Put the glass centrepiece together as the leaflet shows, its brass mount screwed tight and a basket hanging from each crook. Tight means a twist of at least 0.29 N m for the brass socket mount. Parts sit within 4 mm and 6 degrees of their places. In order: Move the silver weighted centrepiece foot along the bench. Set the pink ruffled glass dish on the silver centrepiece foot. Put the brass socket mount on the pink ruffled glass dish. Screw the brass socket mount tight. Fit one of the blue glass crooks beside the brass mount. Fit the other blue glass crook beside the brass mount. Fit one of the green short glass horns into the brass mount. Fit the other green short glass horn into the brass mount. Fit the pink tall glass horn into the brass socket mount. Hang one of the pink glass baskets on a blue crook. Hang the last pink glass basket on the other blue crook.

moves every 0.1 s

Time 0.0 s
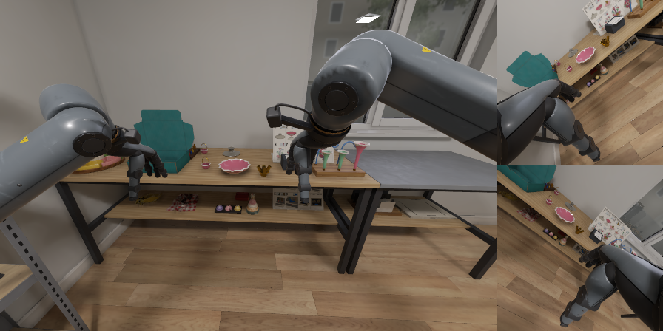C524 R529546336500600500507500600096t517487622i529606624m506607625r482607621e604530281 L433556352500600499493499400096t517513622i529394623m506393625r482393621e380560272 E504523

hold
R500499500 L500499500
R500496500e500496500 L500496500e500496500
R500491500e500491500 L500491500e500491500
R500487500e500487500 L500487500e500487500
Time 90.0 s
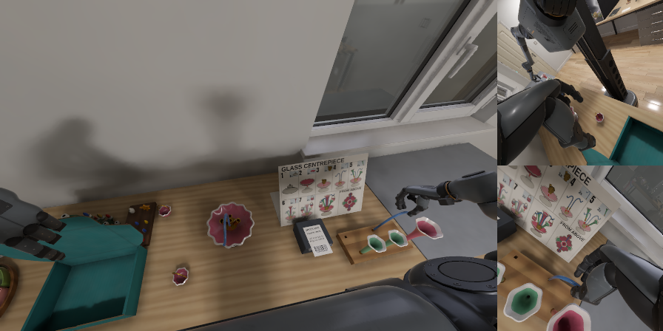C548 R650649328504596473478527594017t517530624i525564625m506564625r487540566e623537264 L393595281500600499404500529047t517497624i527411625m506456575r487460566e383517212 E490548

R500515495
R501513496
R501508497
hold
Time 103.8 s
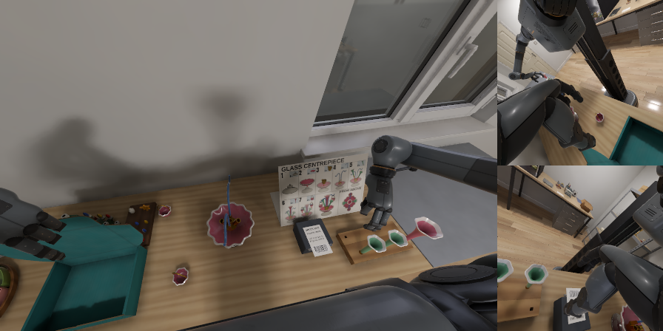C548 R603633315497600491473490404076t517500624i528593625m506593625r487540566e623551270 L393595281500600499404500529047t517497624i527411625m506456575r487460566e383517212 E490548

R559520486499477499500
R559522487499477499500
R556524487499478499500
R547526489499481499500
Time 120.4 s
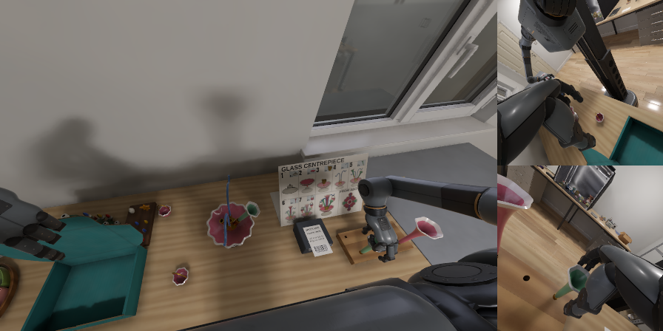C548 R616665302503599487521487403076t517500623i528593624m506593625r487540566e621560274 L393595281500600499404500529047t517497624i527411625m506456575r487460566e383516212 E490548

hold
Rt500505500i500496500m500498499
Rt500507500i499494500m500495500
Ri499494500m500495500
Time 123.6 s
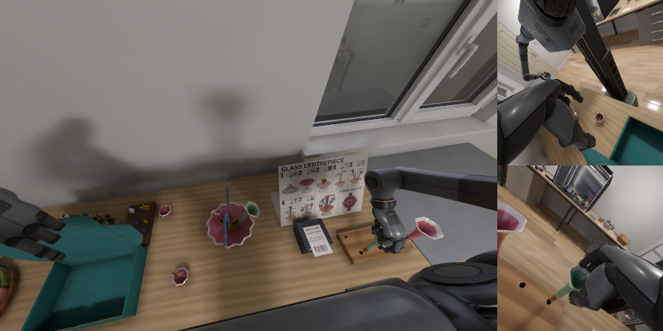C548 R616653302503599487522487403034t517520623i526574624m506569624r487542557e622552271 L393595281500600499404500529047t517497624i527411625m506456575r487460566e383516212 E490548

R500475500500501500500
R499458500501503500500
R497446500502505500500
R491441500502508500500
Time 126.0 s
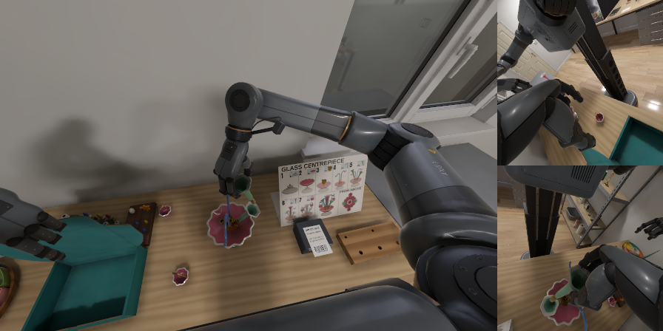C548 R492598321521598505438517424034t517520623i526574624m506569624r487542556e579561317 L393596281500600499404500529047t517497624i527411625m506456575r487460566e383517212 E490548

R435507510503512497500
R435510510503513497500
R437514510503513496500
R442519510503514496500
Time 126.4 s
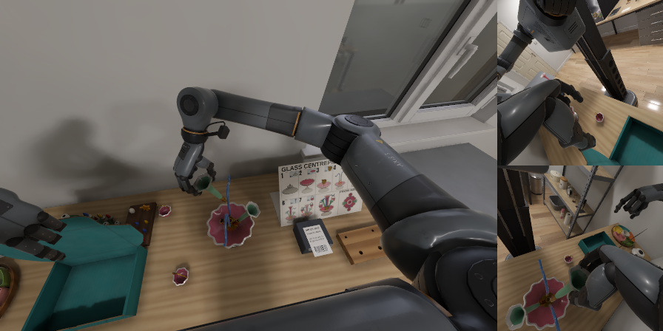C548 R465603326529596503426524438034t517520623i526574624m506569624r487542556e553559323 L393596281500600499404500529047t517497624i527411625m506456575r487460566e383517212 E490548

R448525510503515496500
R462532508502515496500
R476539506502513496500
R491547504502510497500
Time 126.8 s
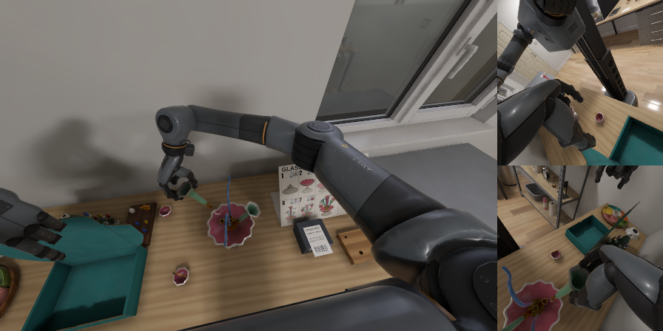C548 R451617328536593498416531455034t517520623i526574624m506569624r487542556e536562320 L393596281500600499404500529047t517497624i527411625m506456575r487460566e383517212 E490548

R501551503502508498500
R506545502
R508534501
R510527500500500500500
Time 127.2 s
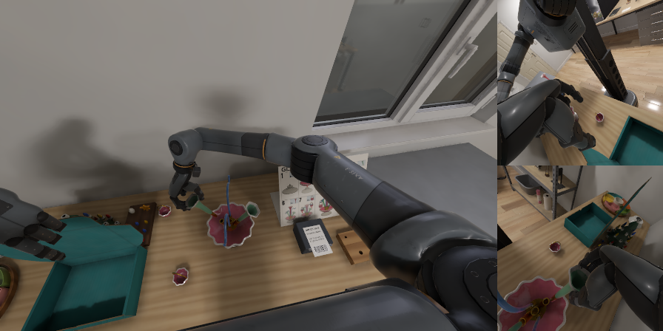C548 R453635329537593497415533459034t517520623i526574624m506569624r487542556e536569318 L393596281500600499404500529047t517497624i527411625m506456575r487460566e383517212 E490548

R510521500t500514498i500493499r500501500
R506512500t499510499i500495500m500492497
Rt499511499i500494500m500491497
Rt500513498i500493499
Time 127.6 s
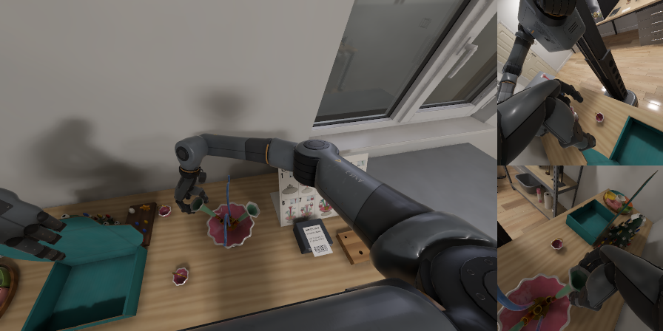C548 R455640329537593496414532460036t516519623i526574624m506569624r486543556e538572318 L393596281500600499404500529047t517497624i527411625m506456575r487460566e383517212 E490548

Rt501516497i500491499m500489496
R501500500t502517497
R503504497501501500500
R504508495
R503505496
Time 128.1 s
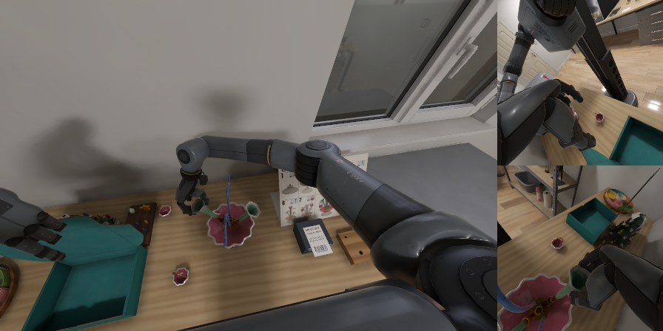C548 R456641328537593497414533461035t516520623i526574624m506569624r486543556e539573318 L393596281500600499404500529047t517497624i527411625m506456575r487460566e383517212 E490548

hold
hold
hold
R500501500
R502503500
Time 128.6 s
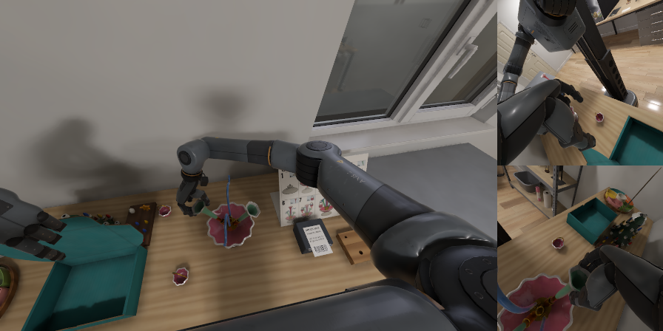C548 R456642327537593497414533461035t516520623i526574624m506569624r486543556e539573318 L393596281500600499404500529047t517497624i527411625m506456575r487460566e383517212 E490548

R503505499
R503505499
R503505500
R503504501
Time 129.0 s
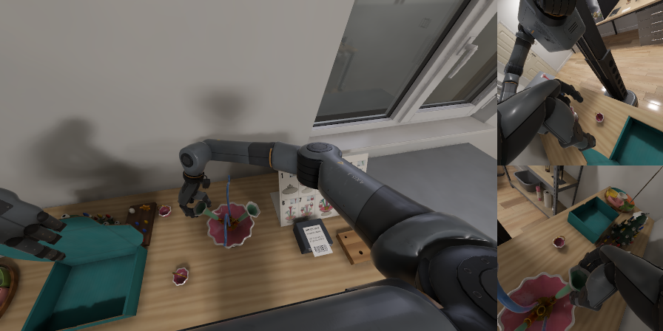C548 R457644327537593497414533461035t516520623i526574624m506569624r486543556e540574318 L393596281500600499404500529047t517497624i527411625m506456575r487460566e383517212 E490548

R503504501499501499500
R502505500
R502505500500500500500
R503505500
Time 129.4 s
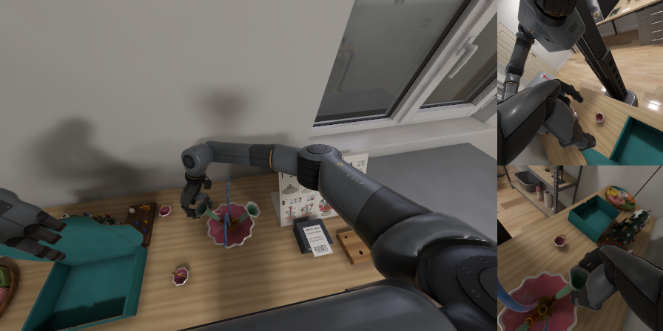C548 R458646327538593496414533461035t516520623i526574624m506569624r486543556e541575318 L393596281500600499404500529047t517497624i527411625m506456575r487460566e383517212 E490548

R504505500
R503505500
R503504500
R503504500
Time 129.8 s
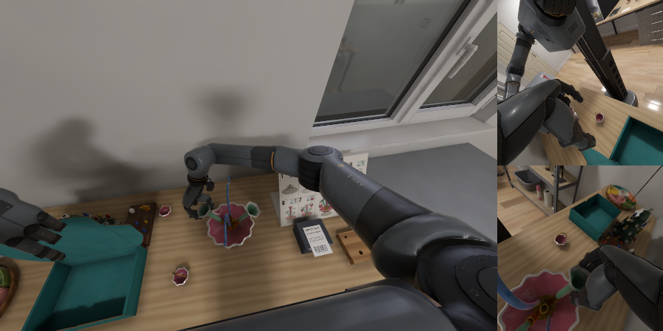C548 R460649327537593496414533461035t516520623i526574624m506569624r486543556e541576317 L393596281500600499404500529047t517497624i527411625m506456575r487460566e383517212 E490548

R503504500
hold
R500500500
hold
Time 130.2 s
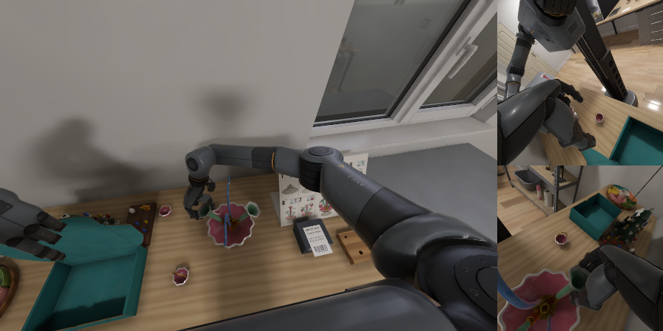C548 R460649327537593496414533461034t516520623i526574624m506569624r486543556e542576317 L393596281500600499404500529047t517497624i527411625m506456575r487460566e383517212 E490548

hold
hold
hold
hold
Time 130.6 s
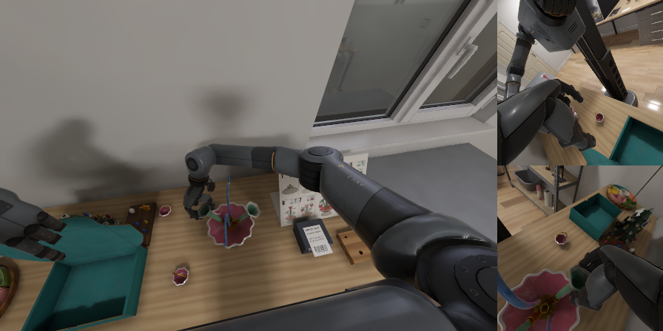C548 R460649327537593496414533461034t516520623i526574624m506569624r486543556e542576317 L393596281500600499404500529047t517497624i527411625m506456575r487460566e383517212 E490548

R500499500t501508499i500495499m500494498
Rt500501500i500499500m500499500
R500498500t500499500i500501500m500501500
Rt500499500i500502500m500502500
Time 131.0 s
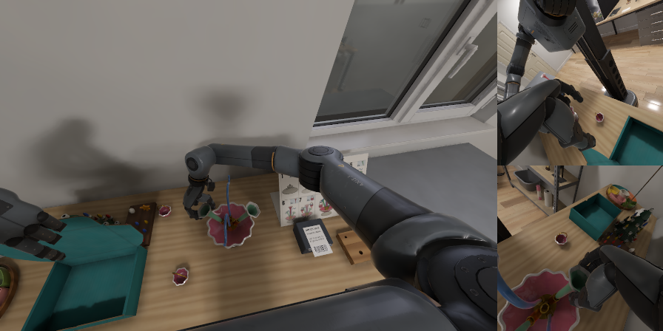C548 R460649327538593496414533461038t516518623i526575625m506570625r486543556e542576317 L393596281500600499404500529047t517497624i527411625m506456575r487460566e383517212 E490548

R499498500t500499500i500502500m500502500
Rt500498500i500502500m500502500
Rt500492500i501508500m500512499r500499503
Rt500485501i501515500m500519499r500499505
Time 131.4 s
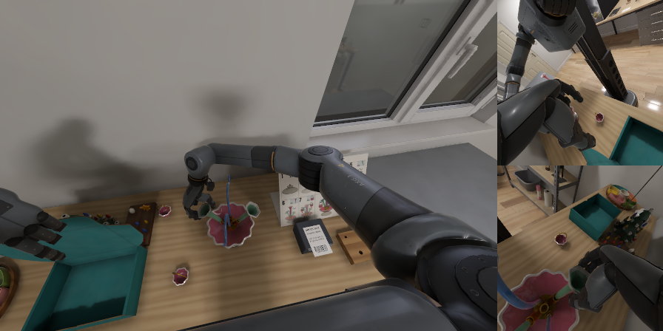C548 R460649327538593496414533461050t516514623i527582625m506578625r487542558e541576317 L393596281500600499404500529047t517497624i527411625m506456575r487460566e383517212 E490548

Rt501483501i501516500m500519500r500499505
Rt501490500i501509500m500511500r500499505
Ri500502500r500499505
R499498499r500499504
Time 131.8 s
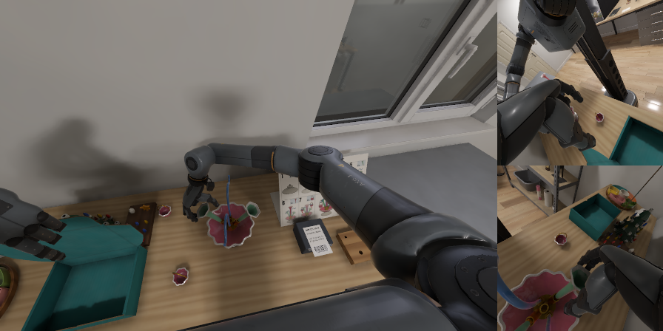C548 R460648327538593496414533461075t517501623i528593625m506593624r487541564e541576317 L393596281500600499404500529047t517497624i527411625m506456575r487460566e383517212 E490548

R494489499r500499503
R489480499500499501500t500498500i500501500m500502500
R488473499t500492500i501507500m500507500
R491467499t500491500i501506500m500509500
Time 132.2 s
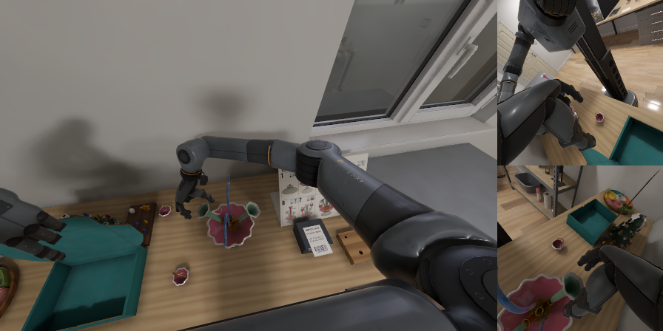C548 R456641327537593496414532460080t517498623i528595625m506595625r487540566e539573318 L393596281500600499404500529047t517497624i527411625m506456575r487460566e383517212 E490548

R501461499500498500500i500505500
R514458498499496501500i500503500
R530457497499493502500
R544461496499491503500
